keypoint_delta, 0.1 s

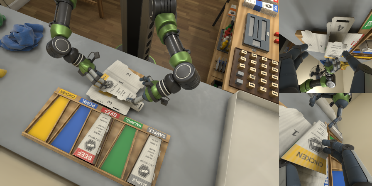R -108 592 327, 73 28 -62, -20 -78 -59, 37, tips 0 -55 145, 12 -1 140, -12 0 140. L 29 580 301, -52 75 40, -57 4 -82, 91, tips 0 54 146, 12 -53 147, -12 -54 147. Base. Camera 676, 6 89 44, 100 -7 0

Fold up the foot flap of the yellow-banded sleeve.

R500503501501504502499496497t500494499i500500500m500489494 L558521480499498511505494506t500500500i500500500m500500500 B500500500
